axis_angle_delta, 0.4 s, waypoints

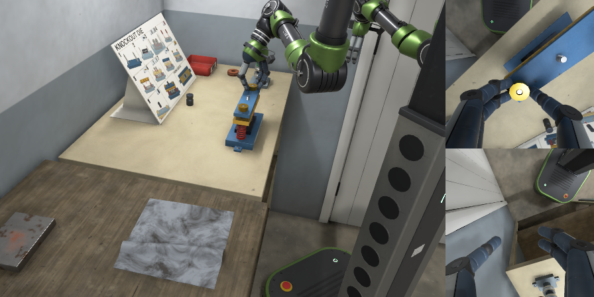R 446 -301 167, 0 0 -100, -50 87 0, 60, tips 0 -39 145, 12 38 146, -12 38 146. L 445 176 141, 0 0 -100, -2 100 0, 25, tips 0 22 146, 12 -20 147, -12 -19 147. Base. Camera -510 874 671, 70 -44 -56, -50 -86 4

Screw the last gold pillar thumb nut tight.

right position: 0.0 0.0 0.0; gripper: 6.0; thumb: 0.0 0.0 0.0; index: 0.0 0.0 0.0; middle: 0.0 0.0 0.0
left position: 0.0 0.0 0.0; rotation: -0.50 0.14 -0.85 0.2; gripper: 0.7; thumb: 0.0 -2.2 -1.1; index: 0.0 1.7 -0.8; middle: 0.0 1.6 -0.6
base: 0.0 0.0 0.0
